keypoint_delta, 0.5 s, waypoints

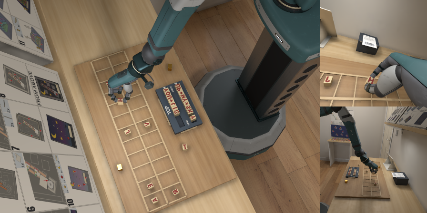R -118 1119 502, -2 94 -33, -100 -1 4, 8, tips 15 31 124, 15 62 125, 7 44 70. Base. Camera 1206, 2 92 39, 100 -2 0

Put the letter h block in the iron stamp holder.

R608495463508506523524506514t500502499i500498499m500500500 B500500500
